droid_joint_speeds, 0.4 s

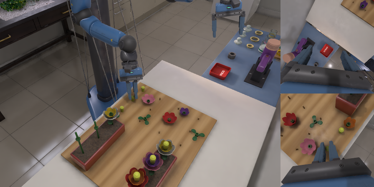R joints 9 -18 112 -20 -68 -140, 404 -335 43, 38 -37 -85, -71 -71 0, 16. L joints -17 33 91 0 -106 131, 631 42 253, 29 -10 -95, -89 -40 -23, 94. Torso joints 742. Base. Camera 807 -846 711, -41 58 -71, 81 58 0

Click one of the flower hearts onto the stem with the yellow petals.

[-0.01, -0.01, 0.06, 0.00, -0.05, -0.01, 1.00, 0.00, 0.00, 0.00, 0.00, 0.00, 0.00, 0.00, 0.000, 0.000, 0.000, 0.000]
